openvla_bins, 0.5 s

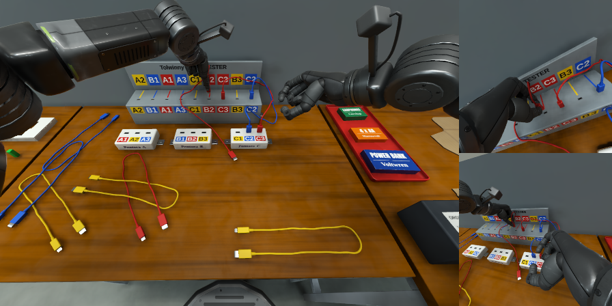R 114 -105 393, -71 43 56, 5 -76 64, 15, tips 17 26 107, 17 68 108, 7 44 74, -10 40 66, -21 39 60. L -74 -226 560, 15 57 81, 10 81 -58, 0, tips 15 -39 125, 16 -57 126, 6 -45 63, -10 -43 56, -22 -42 51. Base. Head 0 36. Camera 423, 0 -64 -76

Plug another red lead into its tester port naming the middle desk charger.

128 128 128 128 128 128 40 128 128 128 128 128 128 128 128 128 128 128 128 128 128 128 127 131 131 128 126 125 0 128 128 128 128 128 128 128 128 128 128 128 128 128 128 128 128 128 128 128 128
